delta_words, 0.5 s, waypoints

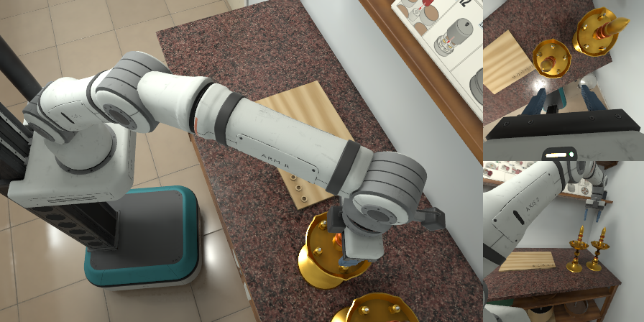R 165 632 169, 0 100 0, -6 0 -100, 70. Base. Camera 1060, -2 89 45, 100 2 0

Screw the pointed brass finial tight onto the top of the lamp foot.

R left 51 up 21 near 52 tipaway 0 B500500500
